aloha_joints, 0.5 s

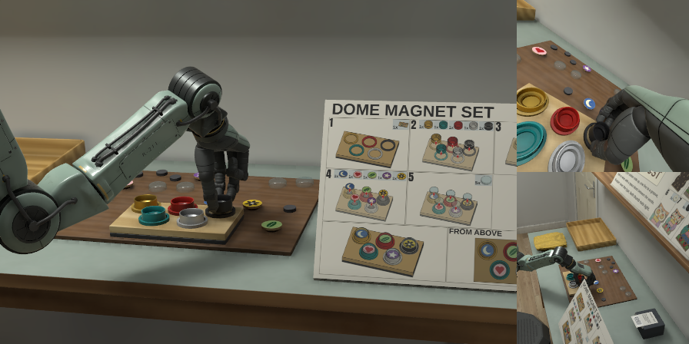R joints 39 11 109 21 -89 -30, 535 -259 62, 0 0 -100, 100 -7 0, 36, tips 19 28 148, 31 82 150, 8 84 149, -13 51 68. Torso joints 632. Base. Camera -882 -771 622, 90 28 -32, 28 -96 -3
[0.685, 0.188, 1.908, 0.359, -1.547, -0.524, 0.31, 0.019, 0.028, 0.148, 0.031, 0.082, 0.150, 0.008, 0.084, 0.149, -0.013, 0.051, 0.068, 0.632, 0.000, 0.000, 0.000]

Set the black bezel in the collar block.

[0.687, 0.178, 1.892, 0.360, -1.523, -0.534, 0.18, 0.021, 0.045, 0.145, 0.030, 0.074, 0.148, 0.008, 0.077, 0.147, -0.013, 0.051, 0.068, 0.632, 0.000, 0.000, 0.000]
